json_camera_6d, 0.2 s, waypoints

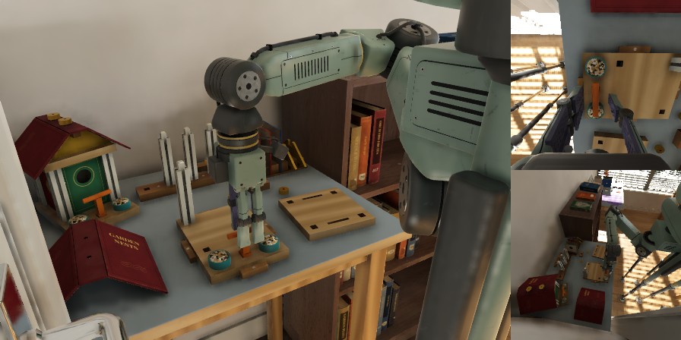R -20 97 652, 4 91 41, -45 -35 82, 42. Base. Camera 432, -4 -91 -41
{"arm": {"position": [-0.020, 0.097, 0.652], "rotation": [-0.891, 0.217, -0.399, -0.452, -0.350, 0.820], "gripper": 0.042}, "base": [0.000, 0.000, 0.000]}

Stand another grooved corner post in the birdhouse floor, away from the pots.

{"arm": {"position": [-0.028, 0.056, 0.660], "rotation": [-0.891, 0.219, -0.398, -0.453, -0.349, 0.820], "gripper": 0.042}, "base": [0.000, 0.000, 0.000]}
